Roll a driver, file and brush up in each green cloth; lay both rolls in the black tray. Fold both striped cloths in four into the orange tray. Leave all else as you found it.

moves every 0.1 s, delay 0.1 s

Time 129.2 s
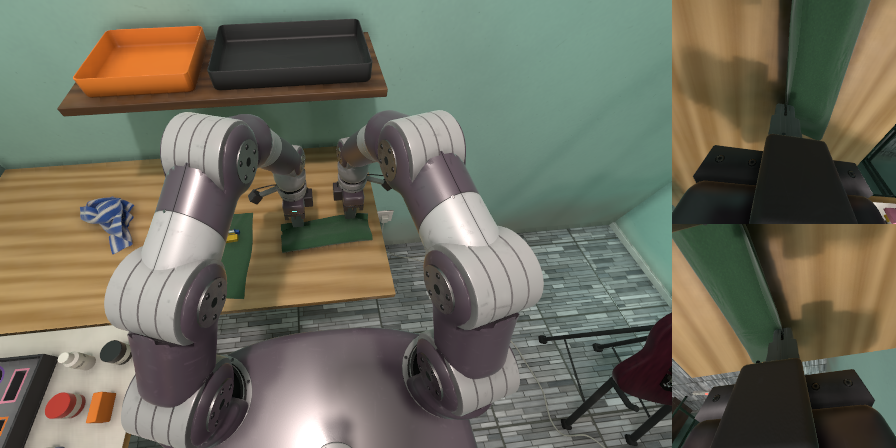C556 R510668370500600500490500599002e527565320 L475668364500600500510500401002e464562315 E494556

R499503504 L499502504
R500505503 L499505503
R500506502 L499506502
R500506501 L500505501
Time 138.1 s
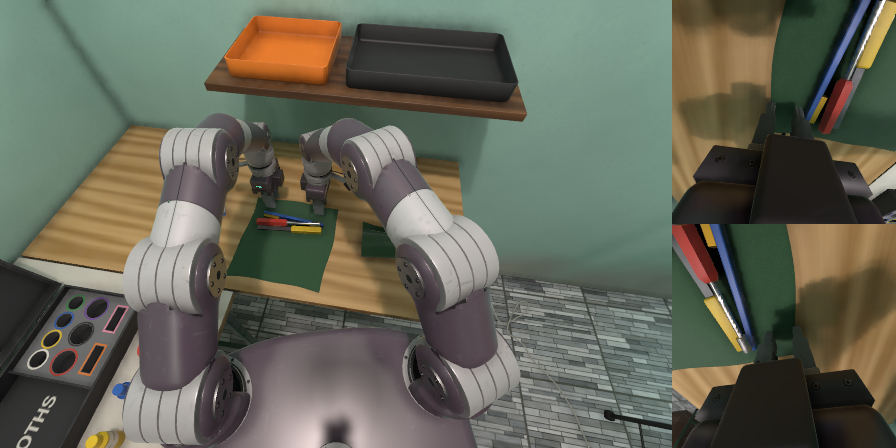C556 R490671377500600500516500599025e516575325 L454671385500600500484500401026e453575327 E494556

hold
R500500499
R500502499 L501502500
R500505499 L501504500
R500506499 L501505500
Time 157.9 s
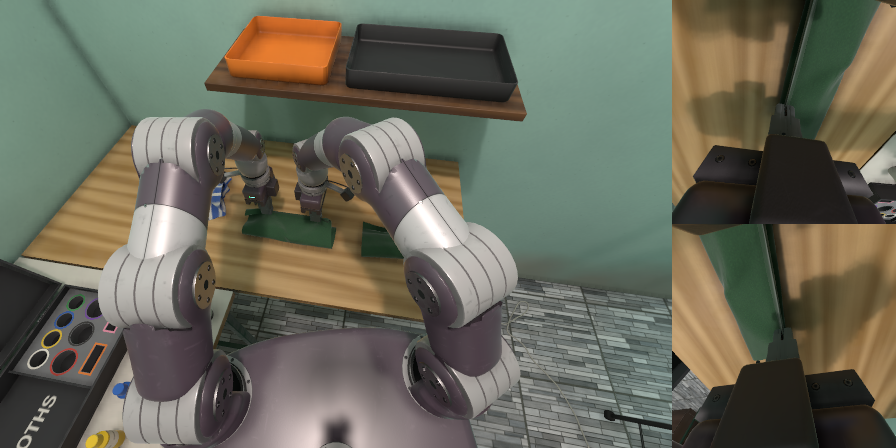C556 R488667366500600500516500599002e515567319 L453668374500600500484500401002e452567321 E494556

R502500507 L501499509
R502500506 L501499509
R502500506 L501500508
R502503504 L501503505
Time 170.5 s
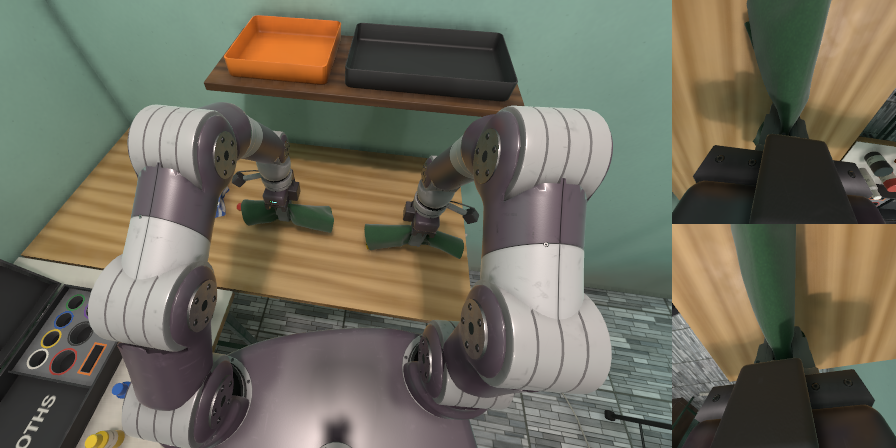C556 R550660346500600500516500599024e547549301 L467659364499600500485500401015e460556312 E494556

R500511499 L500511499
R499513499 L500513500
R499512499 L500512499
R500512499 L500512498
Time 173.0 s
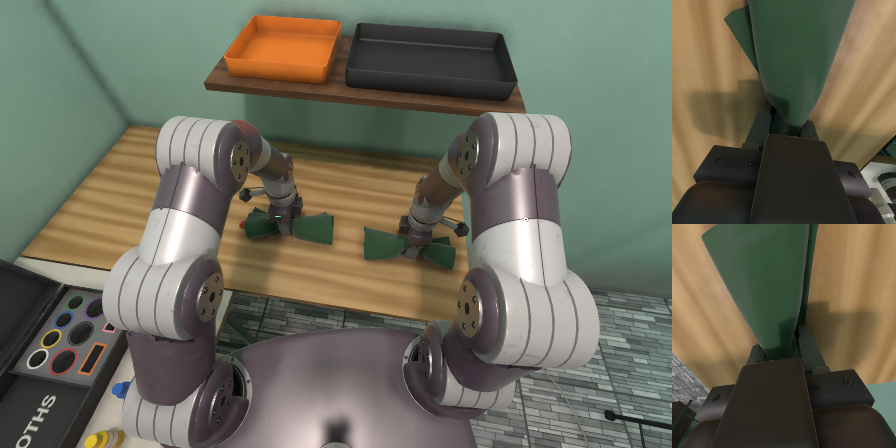C556 R550674346500600500516500599040e548556310 L468673364499600500485500401035e461564317 E494556

hold
hold
hold
hold
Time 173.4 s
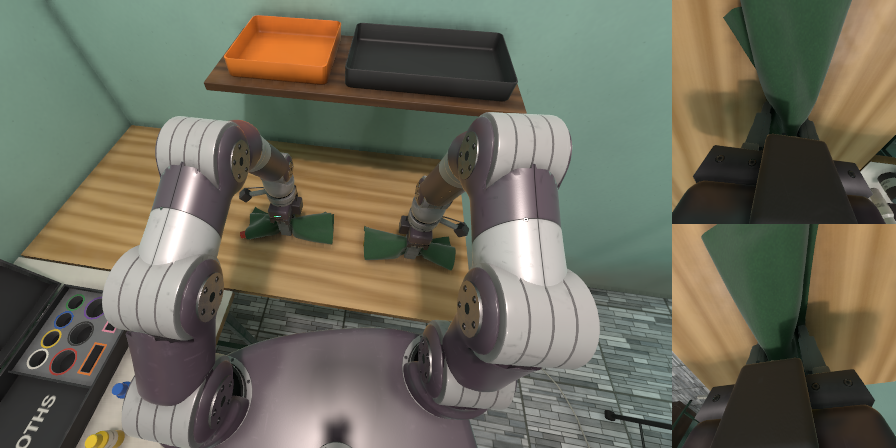C556 R550674346500600500516500599040e548556310 L468673364499600501485500401035e461564317 E494556

hold
hold
hold
hold
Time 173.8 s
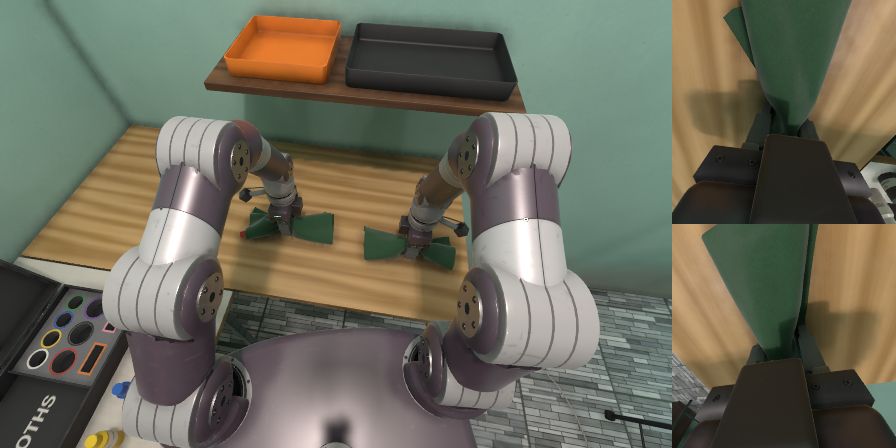C556 R550674346500600500516500599040e548556310 L468673364499600501485500401035e461564317 E494556

hold
hold
hold
hold
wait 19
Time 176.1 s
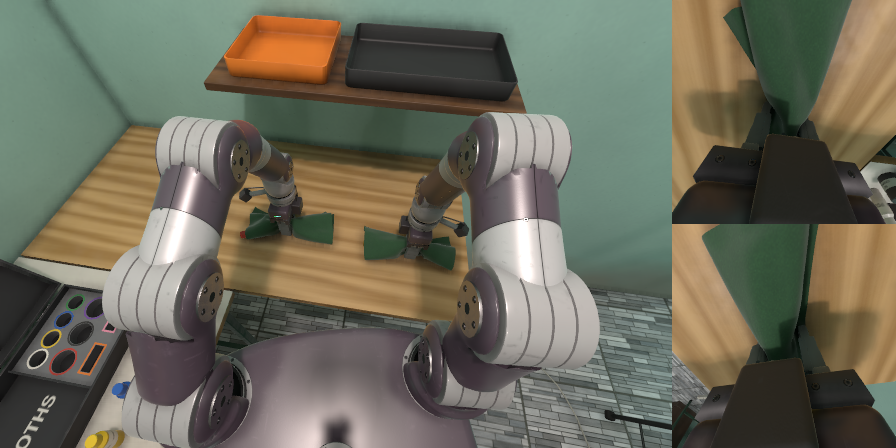C556 R550674346500600500516500599040e548556310 L468673364499600501485500401035e461564317 E494556

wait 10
R499499499500500500510 L499499499500500499512
hold
hold
hold
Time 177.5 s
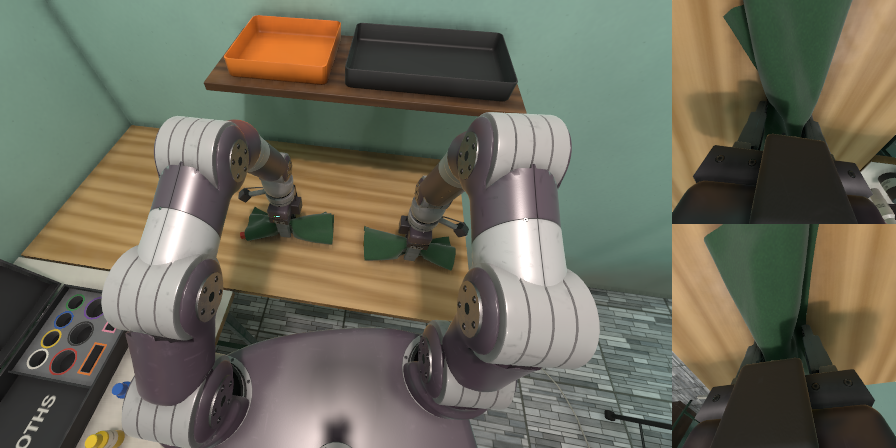C556 R550674346500600499516501599050e548556310 L467673364500600500485500401047e460564317 E494556

hold
hold
hold
hold
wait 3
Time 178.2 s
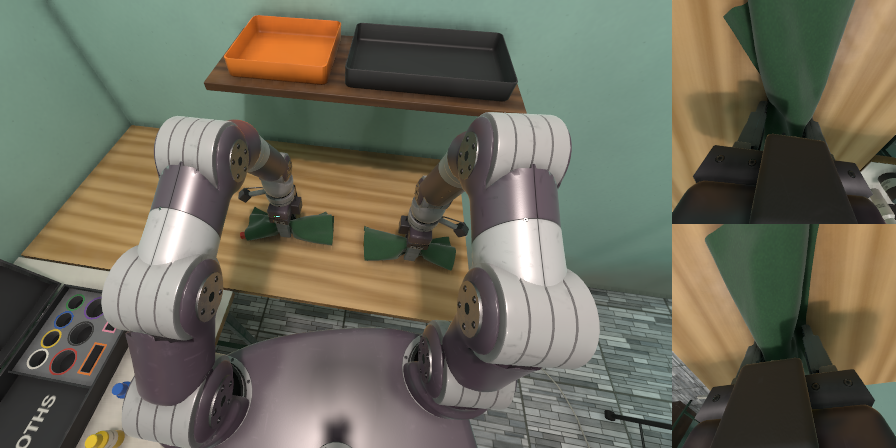C556 R550674346500600499516501599050e548556310 L467673364500600500485500401047e460564317 E494556

hold
hold
hold
hold
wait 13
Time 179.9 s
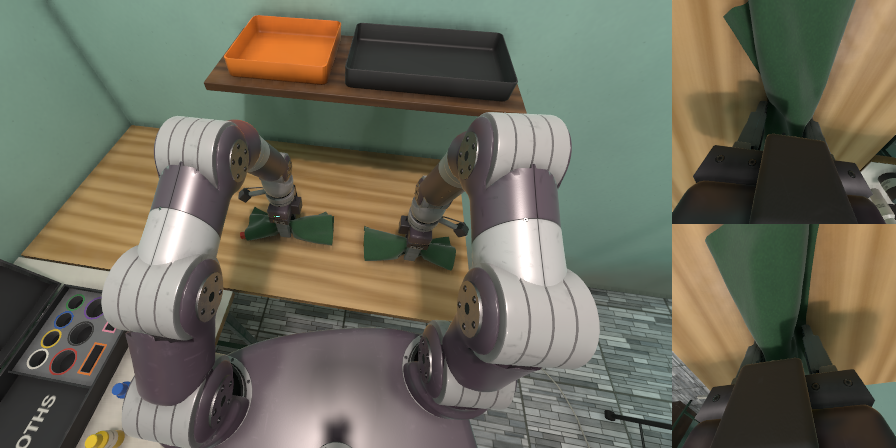C556 R550674346500600499516501599050e548556310 L467673364500600500485500401047e460564317 E494556

hold
hold
hold
hold
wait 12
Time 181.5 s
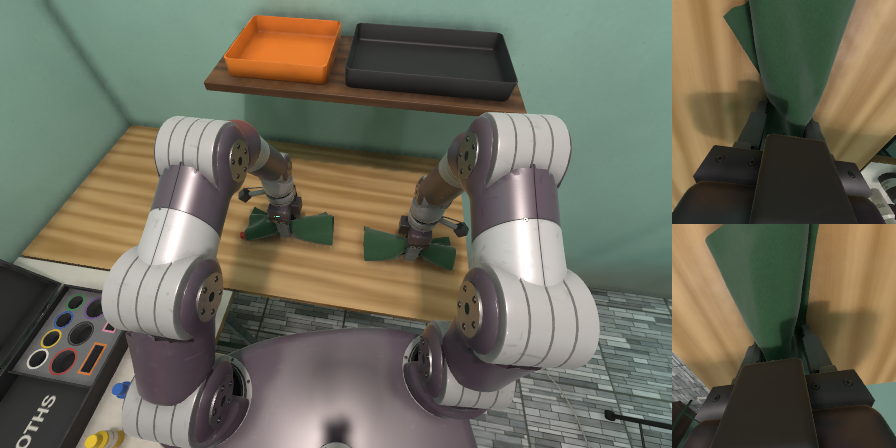C556 R550674346500600499516501599050e548556310 L467673364500600500485500401047e460564317 E494556

hold
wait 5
R500499499501500500510 L500500499500500500511
hold
hold
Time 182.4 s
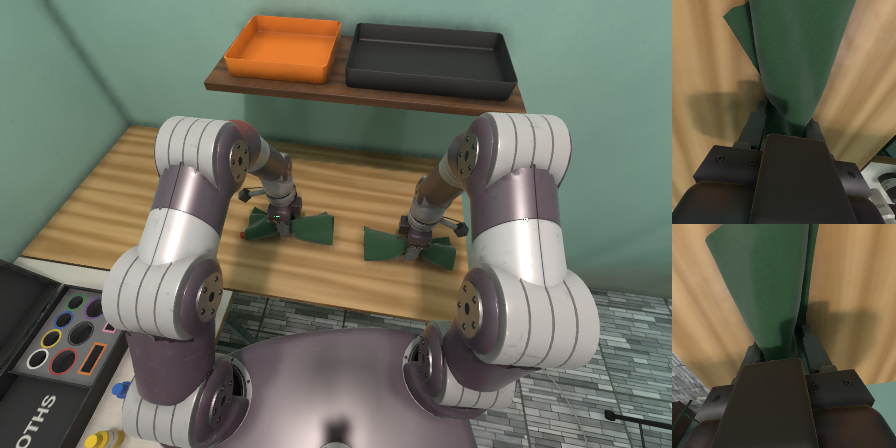C556 R550674345500600500516500599060e548556309 L467673364500600500485500401058e460564317 E494556

hold
hold
hold
hold
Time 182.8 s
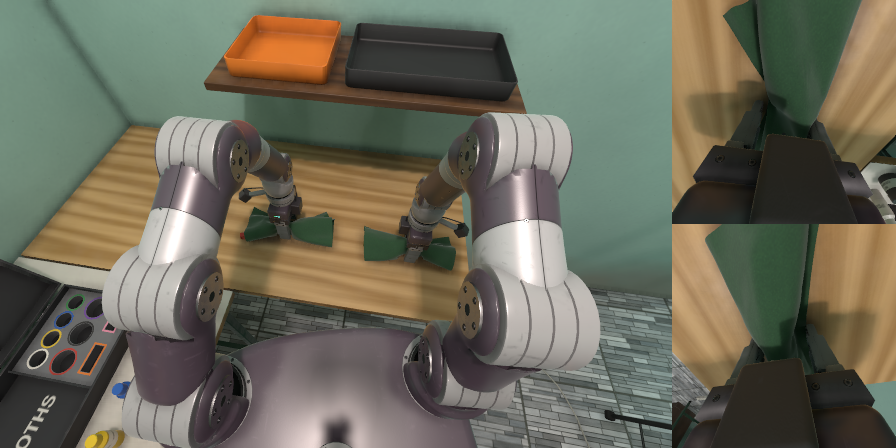C556 R550674346500600500516500599060e548556309 L468673364500600500485500401058e460564317 E494556

hold
hold
hold
hold
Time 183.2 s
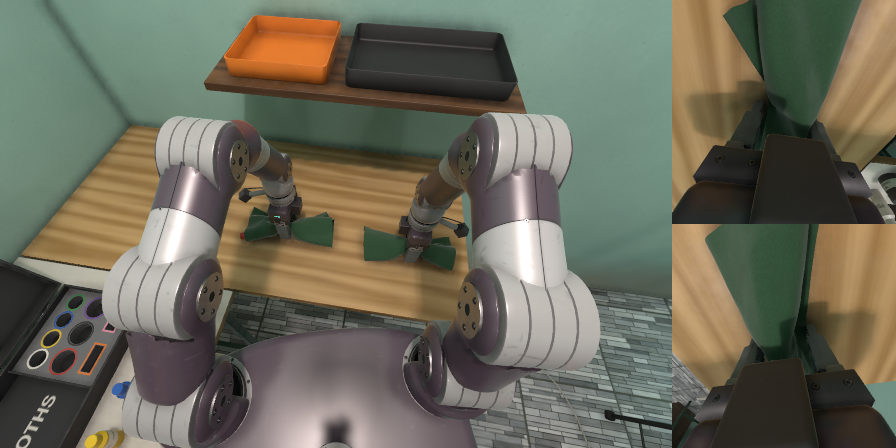C556 R550674346500600500516500599060e548556309 L468673364500600500485500401058e460564317 E494556

hold
hold
hold
hold
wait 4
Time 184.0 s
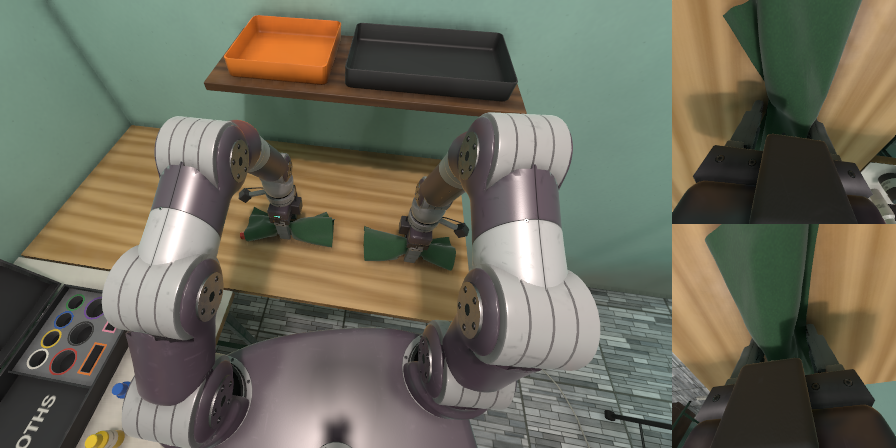C556 R550674346500600500516500599060e548556309 L468673364500600500485500401058e460564317 E494556

hold
hold
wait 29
R500500499500500500510 L500499499500500500512
hold
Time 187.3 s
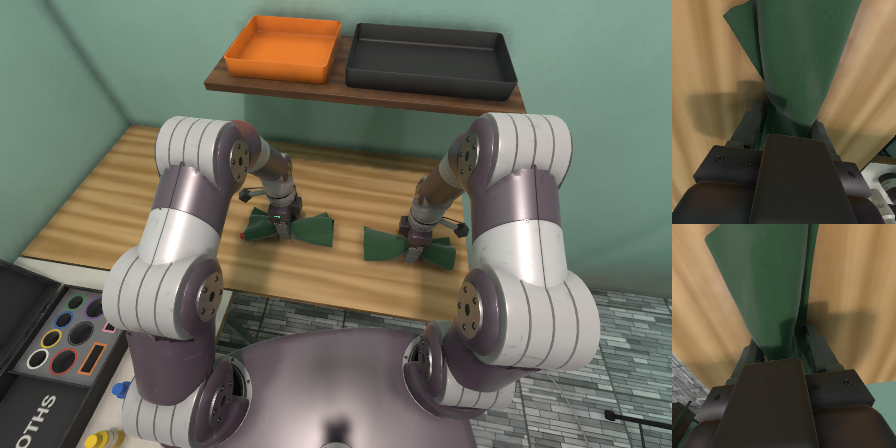C556 R550674345499600500516500599060e548556309 L468673364500600500485500401069e460564317 E494556

hold
hold
R499494499500500500503 L499495499500500500503
R500487499 L499488499
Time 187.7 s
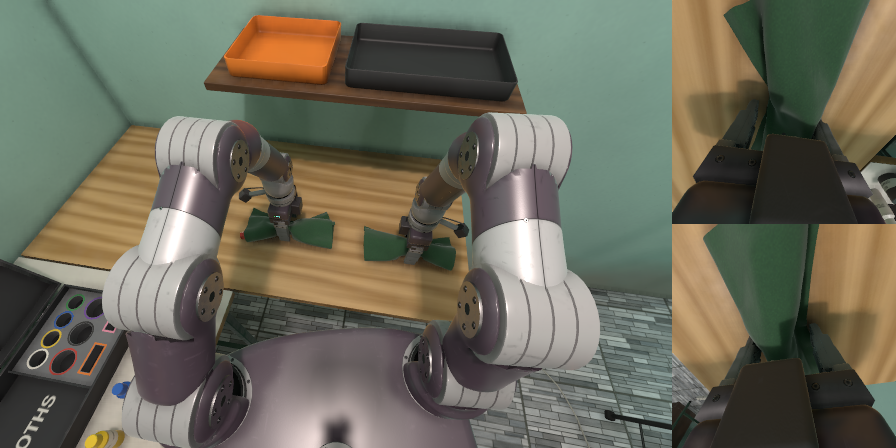C556 R550673345499600500516500599073e548556309 L467672363500600500485500401073e460563317 E494556

R500483499500500500503 L500483499500500500504
R499482498 L500481500
R499481499500500500504 L500481500500500500503
R500481500 L499482499
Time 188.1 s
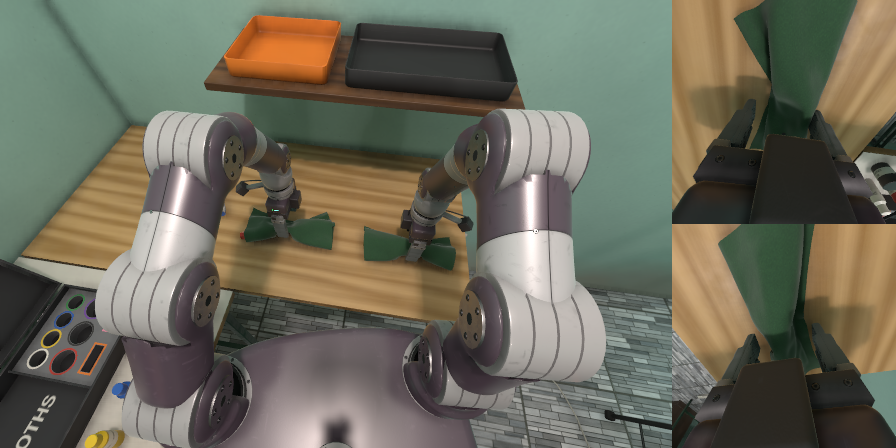C556 R550665346499600500516500599080e548551304 L468665364500600500485500401080e460559314 E494556

R500486499 L500486499
R500493499 L500493499
hold
hold
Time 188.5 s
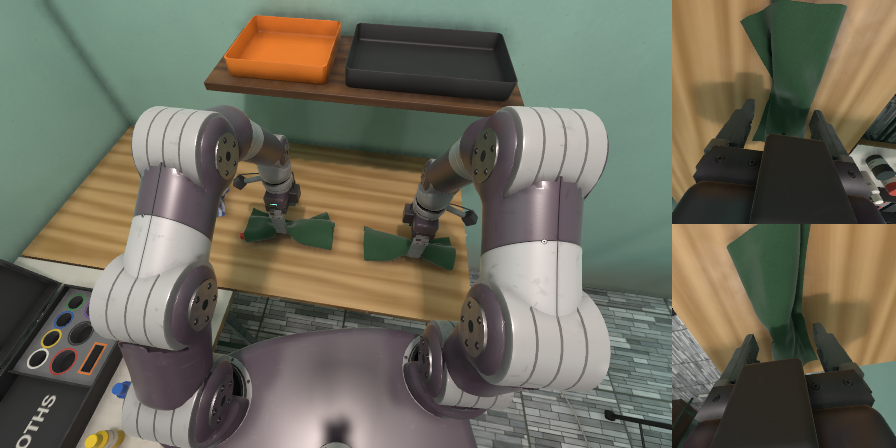C556 R550662346499600500516500599080e547549302 L468661364500600500485500401080e460557313 E494556

hold
R483498505500500500494 L483499495500500500494
R466497511 L466498492
R460497514 L460498490
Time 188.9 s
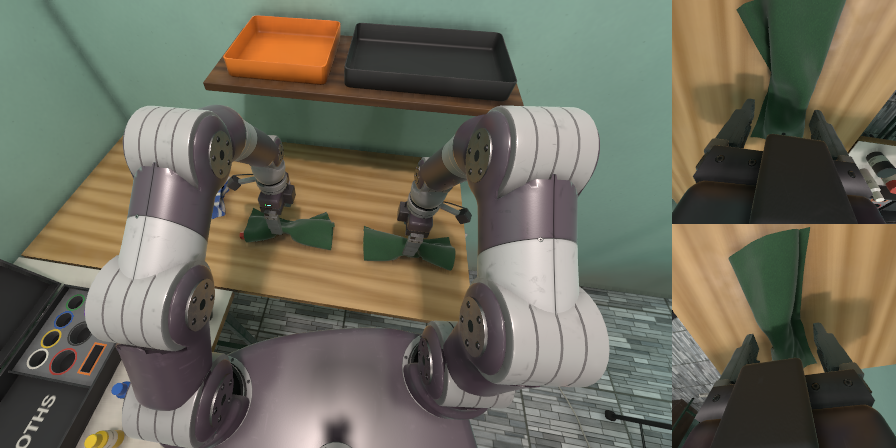C556 R543661348500600500516500599074e544550304 L460661362500600500485500401074e455556312 E494556

R460497515500501500494 L460498490500501500494
R461497514 L461498490
R461498514500500500494 L462498490500500500494
R462499516 L468500492500497501500
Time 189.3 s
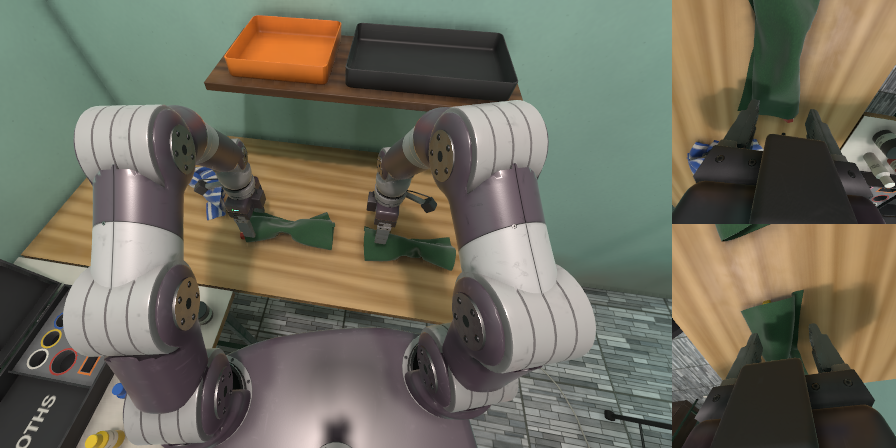C556 R526661355501600499517500599062e536552308 L443660358501600500484500401062e447554309 E494556

R462500518501500501494 L474503494500494501494
R463500519 L477504495500492501500
R463500519500500501494 L478504494500492500494
R463500519 L478504494500493500500
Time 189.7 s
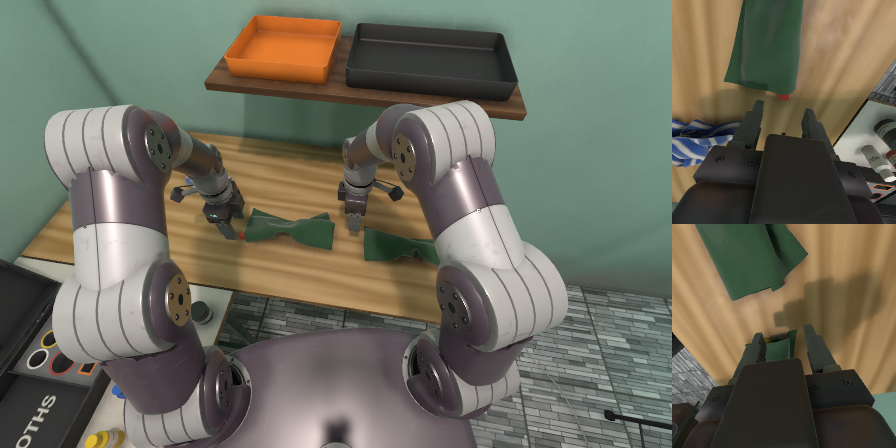C556 R510661363501600499517501599050e528557314 L432662355500600500495500400050e441554308 E494556

R465500518501500501494 L479504495500493501494
R478500511 L487502497
R493500503501500501494 L497500499500499500494
hold
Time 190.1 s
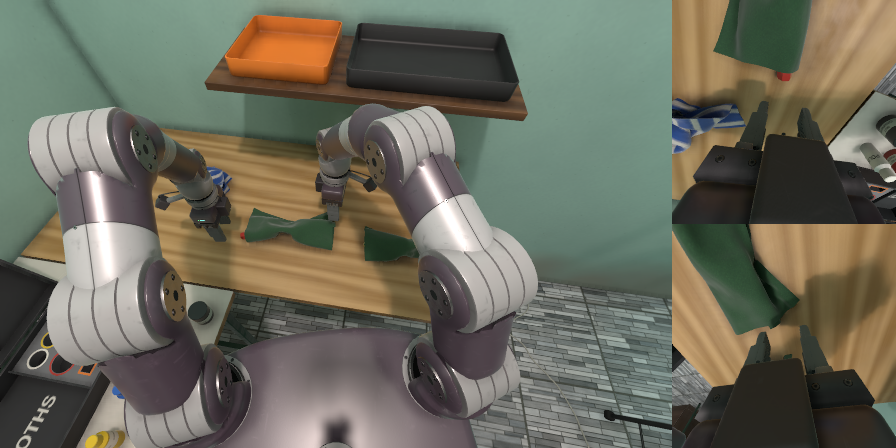C556 R500661368501600500517500599038e523561317 L426664354500600500501500400038e438555308 E494556

R501499499500500501494 L501498499500500501494
hold
R500499500500500500494 L501499499500500500494
hold
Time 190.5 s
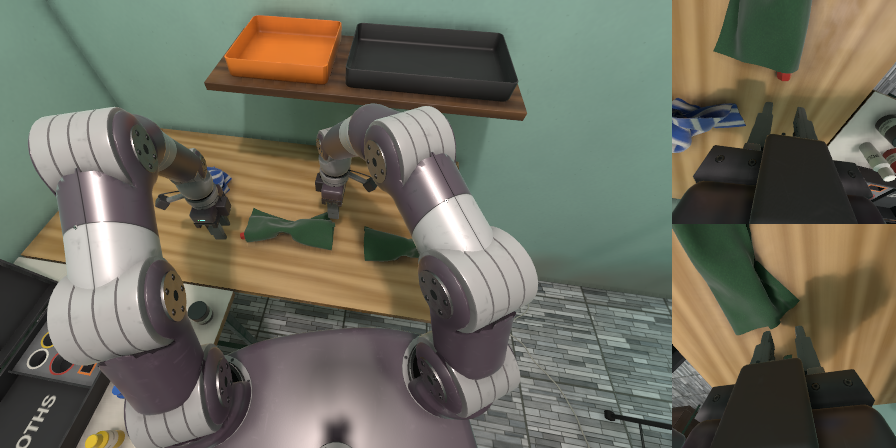C556 R500661368500600500517500599026e523561318 L426664354500600500501500400026e438555308 E494556

L500499499500500500494
hold
L501499500500500500494
R501499499
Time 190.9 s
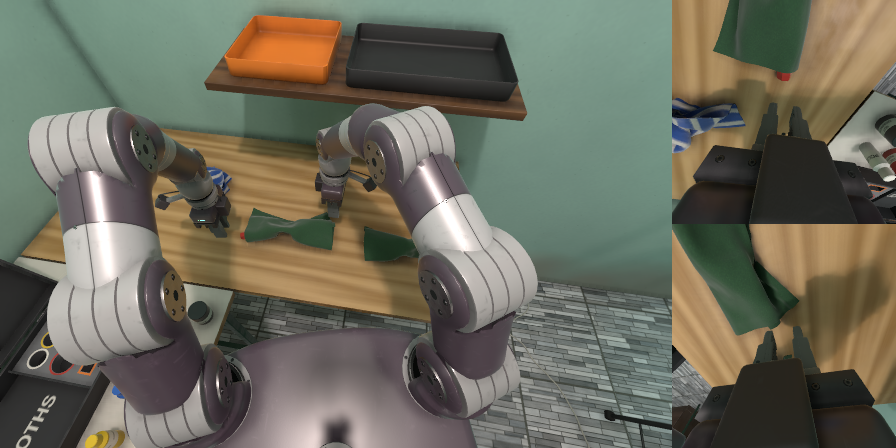C556 R500661368500600500517500599026e523561318 L426664354500600500501500400014e438555308 E494556

L501499499500500500495
hold
L500499499500500500497
hold
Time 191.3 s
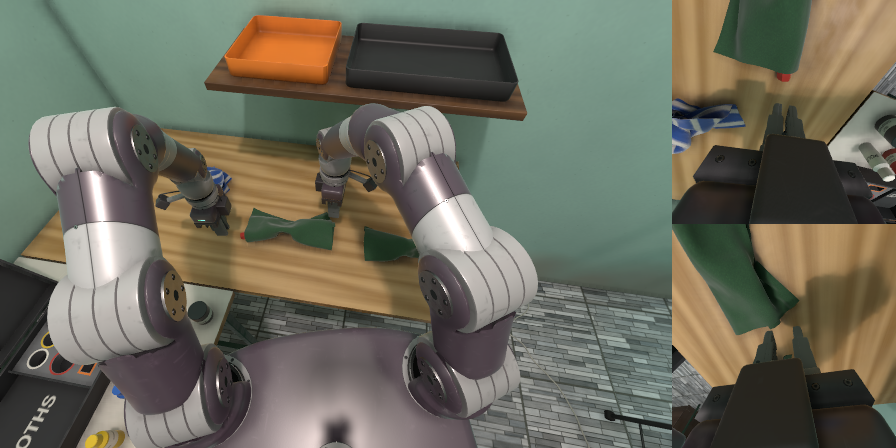C556 R500661368500600500517500599026e523561318 L426664354500600500501500400000e438555308 E494556

hold
L502503499500498500500
L504509500500495500500
L506512500500493500500
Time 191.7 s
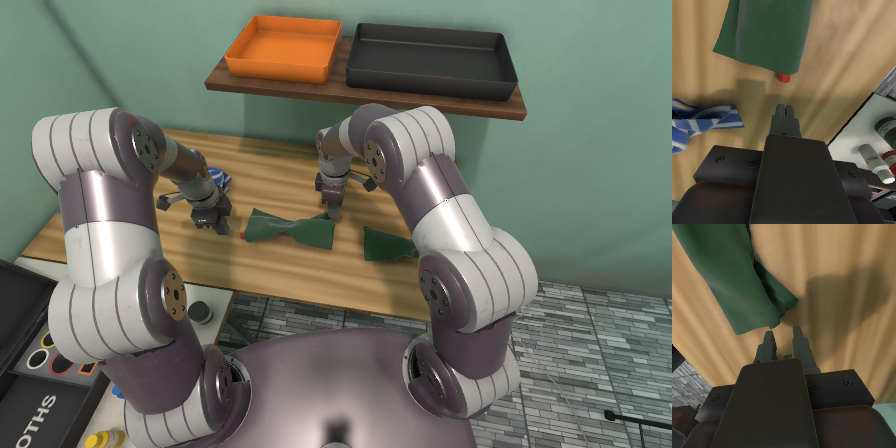C556 R500661368500600500517500599026e523561318 L427666355500600500505500400000e438556310 E494556

L506512500500492500500
L506513500501492500500
L506513500501492500500
L507509500500494500500
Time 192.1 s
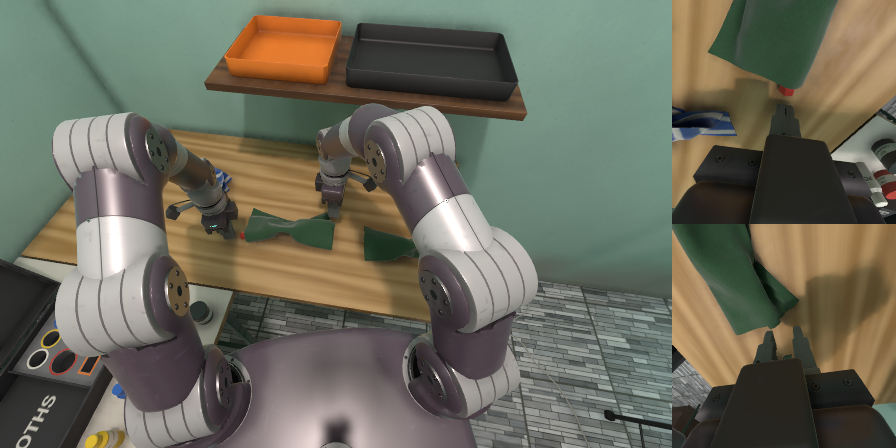C556 R500661368500600500517500599026e523561317 L429672355500600500517500401000e439560312 E494556

L509503501
L510499501
L511498501
L510499501
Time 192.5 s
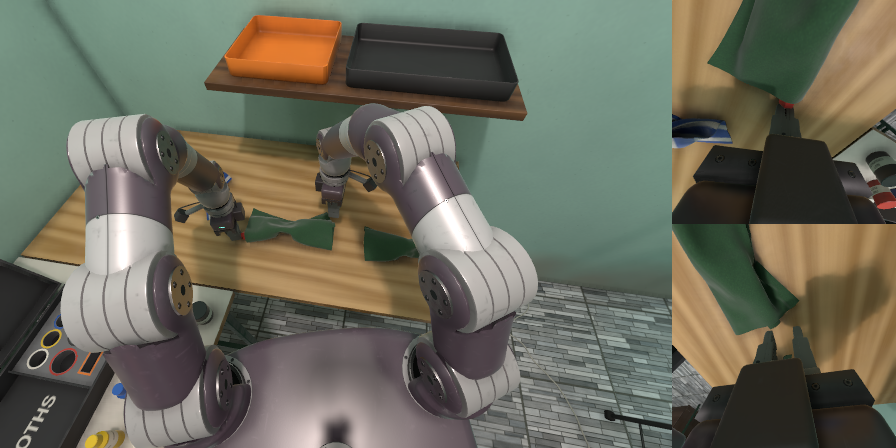C556 R500661368500600500517500599026e523561317 L434673355500600500519500402000e441560313 E494556

L510499501
L510499501
L510499501
L511499501
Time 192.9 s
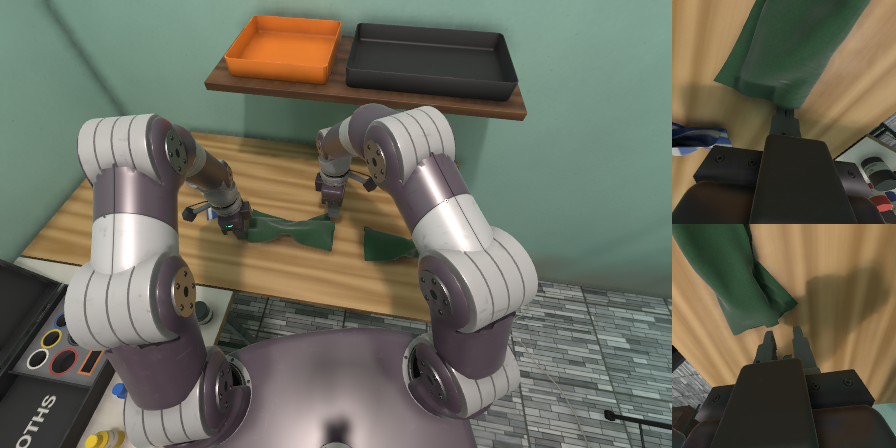C556 R500661368500600500517500599026e523561317 L438673356500600500519500402000e444560314 E494556

L511499501
L505497500
L497495499500500500507
L494489499500502500500
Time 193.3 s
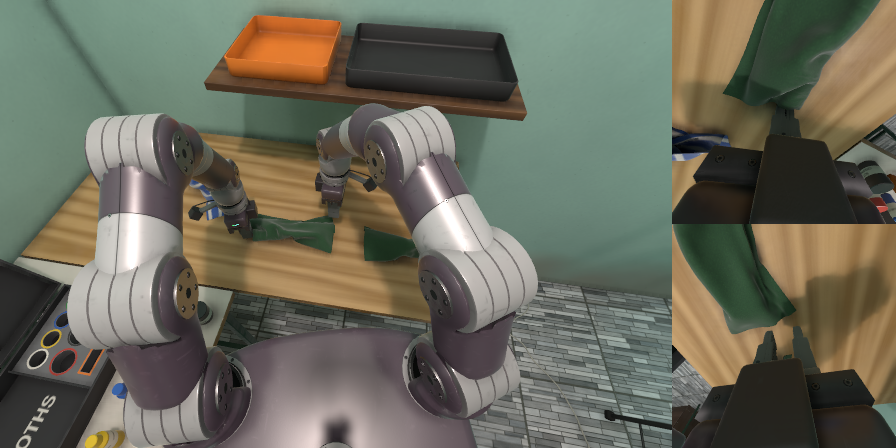C556 R500661368500600500517500599026e523561317 L440672357500600500519500402002e445560314 E494556

R500499499500500500497 L497483501500506500508
R498500499500497500500 L500480502500509500500
R495501500500493500500 L501479503500509500500
R492502501500490500500 L502485507500511500500
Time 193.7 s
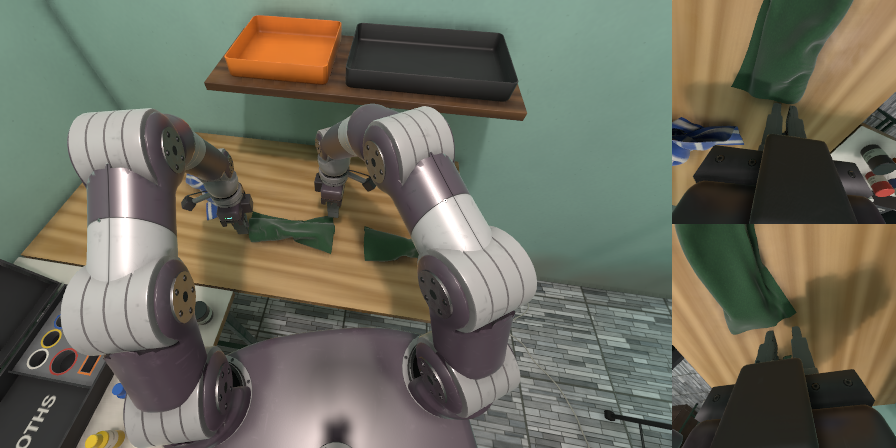C556 R499662368500600500512500599023e522562318 L439664358500600500508500400010e445556310 E494556

R491502501501490500500 L503494514500513500505
R491502501501490500500 L504500518500515500500
R492502501500490500500 L505501520500515500500
R492502501500490501500 L505501520501515500500
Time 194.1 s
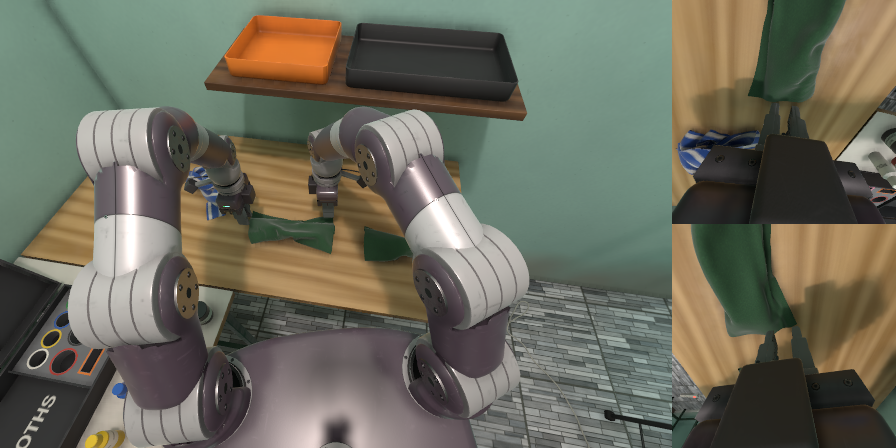C556 R495663369501600500496500600023e520564319 L440663365500600499486499401015e446559314 E494556

R491501501500490501500 L505501519501515500505
R491501500500490500500 L505500518500515500500
R492502500501490500500 L505500519500515500500
R494501500501493500500 L504500514501511500500
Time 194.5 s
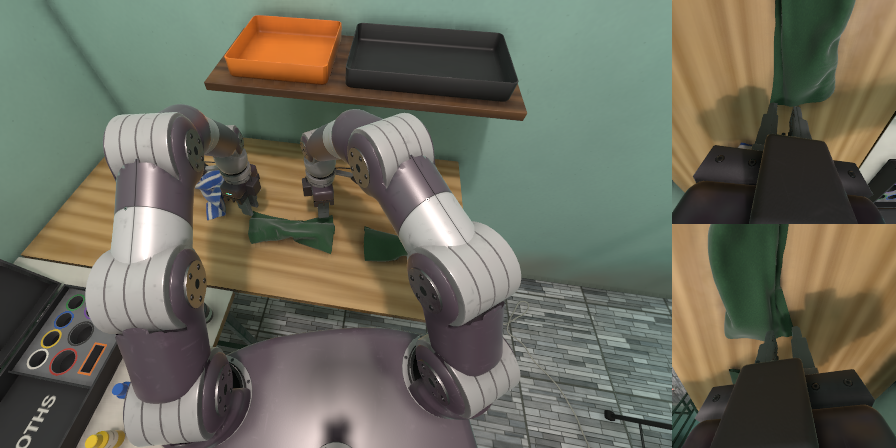C556 R491664369500600500480500598023e517566319 L442663374500600499463499407020e447564319 E494556

R498500500500497500500 L502500505
R500499499
L500499499
R501499499500500500497
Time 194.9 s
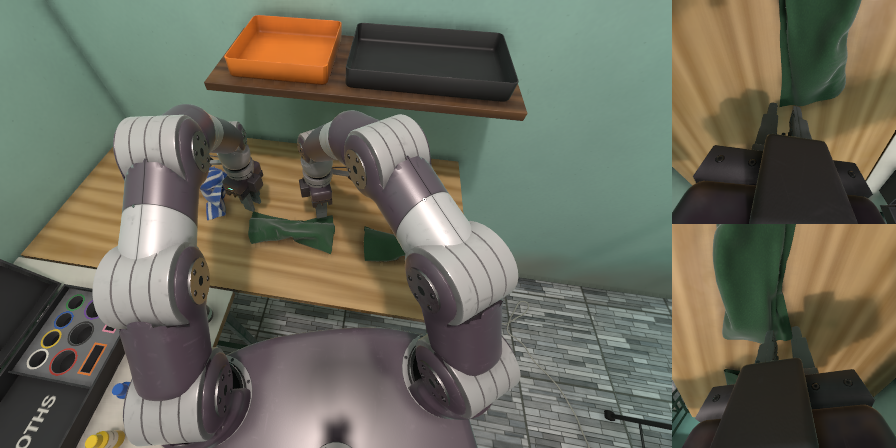C556 R490664370500600500477500597023e517566319 L443664376500600500459500409020e447565320 E494556

R504504499 L500504499
R508512499 L499511498500498499500
R510517500500501501500 L498516497500497499500
R510517500 L498518496500497500500
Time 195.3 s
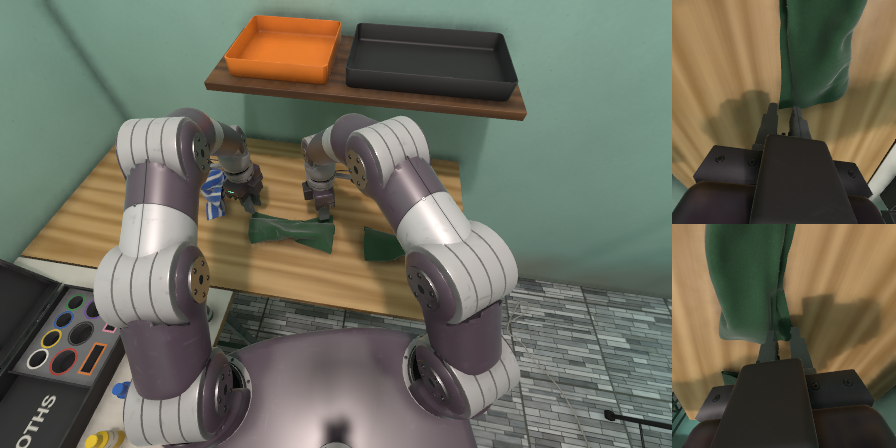C556 R493669370500600500478500598020e518568321 L442668375501600500462500408020e446567321 E494556

R508512499 L499512497
R504505499 L500504498501499500500
hold
hold
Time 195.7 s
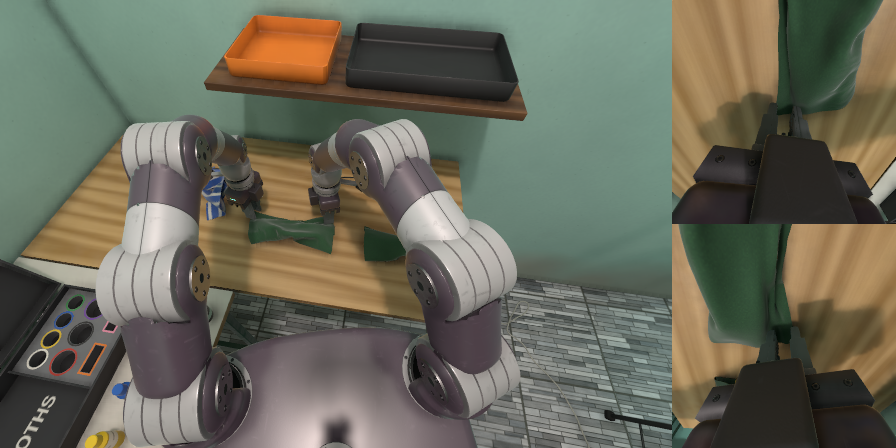C556 R495672370500600500478500598020e518569322 L442672375501600500463501407020e446569322 E494556

hold
R500501499 L501501500
R501503499 L501503500
R501504499 L500504499
R500504500 L500504499500500500497
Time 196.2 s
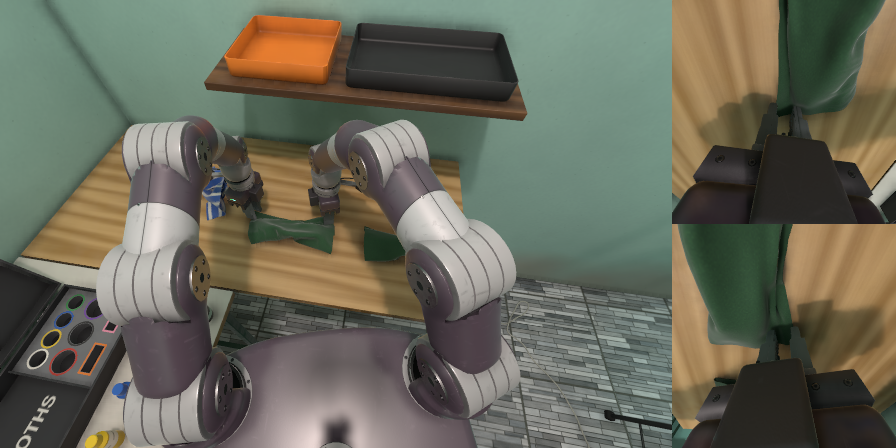C556 R495674369500600500478500598020e518570322 L442673375501600500463501407020e446570322 E494556

R500503500 L500504499
R500503499500500500497 L501503499
R501502499500500500508
R501501499
